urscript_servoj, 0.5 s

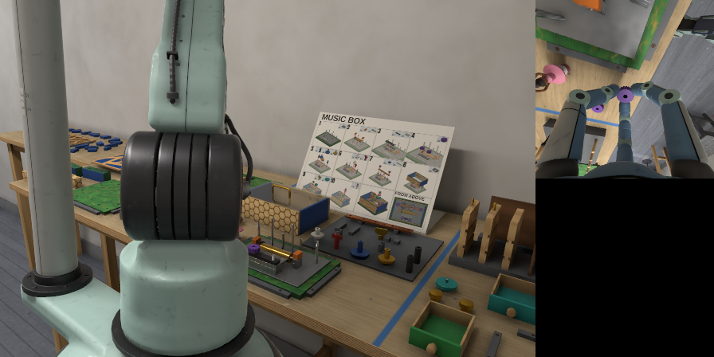R joints -44 33 119 -6 25 -119, 306 302 54, 0 0 -100, -98 19 0, 19, tips 0 -17 146, 16 9 146, -15 9 146. Torso joints 322. Base. Camera -289 -337 466, 75 59 -30, 62 -78 1
servoj([-0.7687, 0.5746, 2.0741, -0.1089, 0.4423, -2.0830])
rq_move(221)
set_thumb([0.000, -0.017, 0.146])
set_index([0.016, 0.009, 0.146])
set_middle([-0.015, 0.009, 0.146])
set_torso([0.322])
set_base([0.000, 0.000, 0.0000])

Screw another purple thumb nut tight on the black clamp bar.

servoj([-0.5943, 0.4084, 2.2260, -0.0835, 0.4527, -2.4638])
rq_move(248)
set_thumb([0.000, -0.005, 0.140])
set_index([0.000, 0.000, 0.137])
set_middle([0.002, -0.001, 0.137])
